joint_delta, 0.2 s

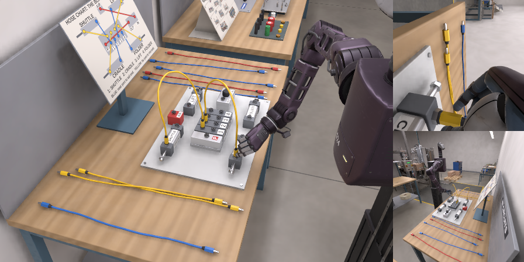R joints -11 81 -59 98 60 35 -63, 303 -357 942, 72 -16 -68, 27 96 6, 12, tips 13 22 105, 13 57 105, 6 37 61, -8 34 54, -18 33 50. Torso joints 872. Base. Camera 400 625 1839, 4 -77 -64, -100 -5 -1

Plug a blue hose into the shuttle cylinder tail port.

R467549498560558527446499t500500500i500500500m500500500r500500501l500500499 B500500500
